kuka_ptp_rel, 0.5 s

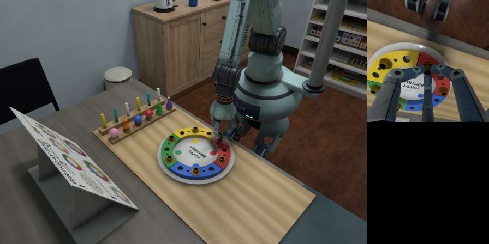R joints -12 18 134 -6 19 -60, 310 70 79, 0 0 -100, 22 97 0, 14, tips 0 -15 146, 13 7 146, -13 7 146. Torso joints 236. Base. Camera 934 518 744, -54 -56 -63, -72 69 0

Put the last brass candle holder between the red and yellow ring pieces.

PTP_REL {A1 0.03, A2 1.51, A3 -0.15, A4 -0.44, A5 -1.36, A6 0.43}
GRIP(0.0)
